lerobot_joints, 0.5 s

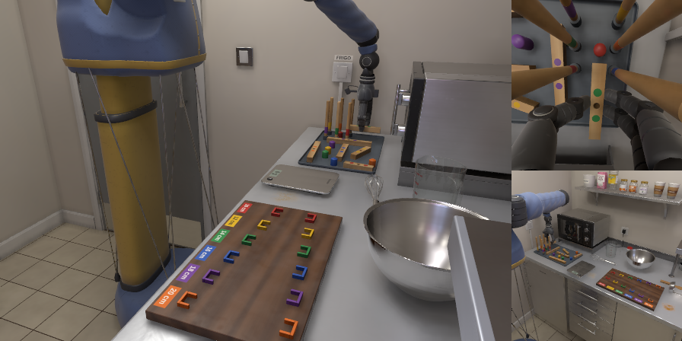R joints 88 -12 -119 59 -64 12 80, 820 252 69, 0 0 -100, 11 99 0, 17, tips 0 -20 176, 15 20 178, -15 20 178. Torso joints 915. Base. Camera 809 -1371 498, -25 89 -38, 96 27 0
{"j1.pos": 88.0, "j2.pos": -11.5, "j3.pos": -119.0, "j4.pos": 59.0, "j5.pos": -63.7, "j6.pos": 12.0, "j7.pos": 80.1, "grip.pos": 11, "thumb_x.pos": 0.0, "thumb_y.pos": -20.2, "thumb_z.pos": 176.2, "index_x.pos": 15.2, "index_y.pos": 19.5, "index_z.pos": 177.7, "middle_x.pos": -15.2, "middle_y.pos": 19.6, "middle_z.pos": 177.8, "t1.pos": 914.7, "forward.pos": 0.0, "left.pos": 0.0, "turn_left.pos": 0.0}

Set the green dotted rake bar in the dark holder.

{"j1.pos": 96.8, "j2.pos": -7.8, "j3.pos": -114.1, "j4.pos": 67.4, "j5.pos": -69.0, "j6.pos": 15.3, "j7.pos": 82.9, "grip.pos": 2, "thumb_x.pos": 0.0, "thumb_y.pos": -10.4, "thumb_z.pos": 172.9, "index_x.pos": 15.2, "index_y.pos": 12.3, "index_z.pos": 175.4, "middle_x.pos": -15.2, "middle_y.pos": 12.4, "middle_z.pos": 175.4, "t1.pos": 913.1, "forward.pos": 0.0, "left.pos": 0.2, "turn_left.pos": 0.0}
